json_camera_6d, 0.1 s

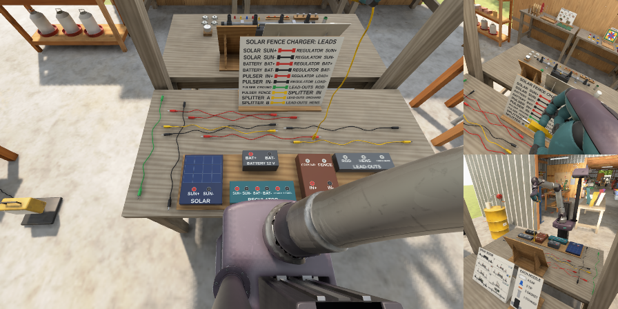R 269 -323 411, -34 49 81, -13 -87 47, 0, tips 18 35 106, 19 56 108, 6 45 63, -10 43 56, -22 41 51. Base. Head 0 62. Camera 1643, 0 -47 -88
{"arm": {"position": [0.269, -0.323, 0.411], "rotation": [-0.932, -0.052, -0.358, -0.132, -0.873, 0.470], "gripper": 0.000, "thumb": [0.018, 0.035, 0.106], "index": [0.019, 0.056, 0.108], "middle": [0.006, 0.045, 0.063], "ring": [-0.010, 0.043, 0.056], "little": [-0.022, 0.041, 0.051]}, "base": [0.000, 0.000, 0.000], "head": [-0.001, 1.081]}

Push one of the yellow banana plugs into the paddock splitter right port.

{"arm": {"position": [0.269, -0.324, 0.411], "rotation": [-0.932, -0.052, -0.358, -0.132, -0.873, 0.470], "gripper": 0.000, "thumb": [0.021, 0.056, 0.095], "index": [0.024, 0.033, 0.086], "middle": [0.006, 0.044, 0.063], "ring": [-0.011, 0.043, 0.056], "little": [-0.022, 0.041, 0.051]}, "base": [0.000, 0.000, 0.000], "head": [-0.001, 1.081]}
